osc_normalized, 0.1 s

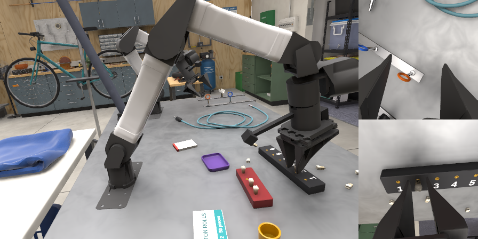R 475 -333 39, 21 11 -97, -38 93 2, 24. L 318 302 95, 53 -22 -82, -81 -42 -41, 75. Camera 257 -786 326, -7 94 -32, 100 4 -9

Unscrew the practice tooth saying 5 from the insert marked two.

[-0.002, 0.008, -0.001, -0.004, 0.009, -0.306, 0.36, 0.000, 0.000, 0.000, 0.000, 0.000, 0.000, -1.00]
